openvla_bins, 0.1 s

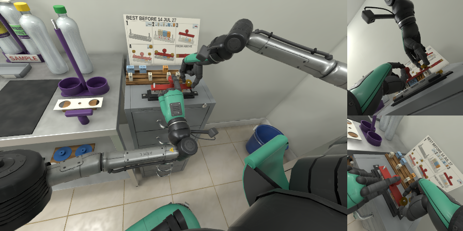R 58 -127 511, -10 63 77, -66 -62 43, 15, tips 13 26 124, 18 68 125, 7 44 69, -10 42 62, -22 41 56. L -12 -79 498, -26 -39 88, 4 91 41, 0, tips 32 -78 94, 29 -110 122, 6 -40 64, -10 -37 59, -22 -38 55. Base. Head -31 40. Camera 1224, 10 -64 -76

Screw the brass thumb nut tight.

128 128 128 128 128 128 20 125 131 128 131 125 128 128 128 128 128 128 128 128 128 128 128 128 128 128 128 128 0 128 128 128 128 128 128 128 128 128 128 128 128 128 128 128 128 128 128 128 128
